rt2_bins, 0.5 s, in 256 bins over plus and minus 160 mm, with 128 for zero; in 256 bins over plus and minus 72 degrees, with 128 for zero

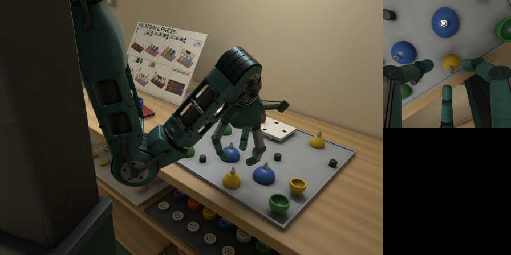R 275 -236 94, 6 -3 -100, -100 7 -7, 49, tips 0 -33 152, 29 17 152, -29 16 152. Base. Camera -317 -308 468, 84 28 -47, 33 -94 3

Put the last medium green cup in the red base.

0 82 55 120 131 133 106 158 128 126 128 130 129 128 126 129 128 128 128 128
